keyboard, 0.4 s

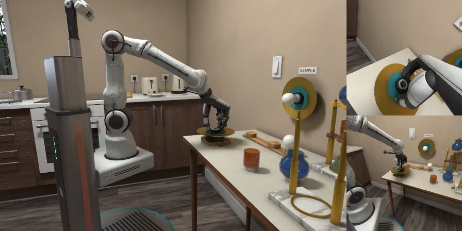R 213 283 1103, 0 100 0, 84 0 54, 66, tips 21 23 176, 33 110 179, 9 109 178, -14 57 94, -30 56 85. Base. Camera 366, -1 19 98, 100 3 0

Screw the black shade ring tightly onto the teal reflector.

> w1 q26 x1 thumb 1 1 0
